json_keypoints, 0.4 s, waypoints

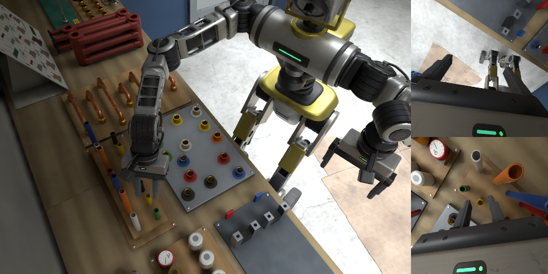R 625 -69 902, 26 17 -95, 55 -83 0, 36. L 319 310 1043, 0 0 -100, 0 -100 0, 110. Base. Camera 827 283 1682, -46 -37 -81, -66 75 4
{"right": {"points": [594.1, -90.2, 1016.5, 609.9, -46.3, 902.5, 640.6, -92.6, 902.4]}, "left": {"points": [318.9, 310.2, 1163.3, 319.0, 245.2, 1043.3, 319.0, 375.2, 1043.2]}, "base": [0.0, 0.0, 0.000]}

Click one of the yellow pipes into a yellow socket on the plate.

{"right": {"points": [593.7, -89.9, 979.2, 609.2, -46.1, 865.1, 639.9, -92.4, 865.0]}, "left": {"points": [319.5, 310.0, 1163.1, 319.6, 245.0, 1043.1, 319.5, 375.0, 1043.1]}}
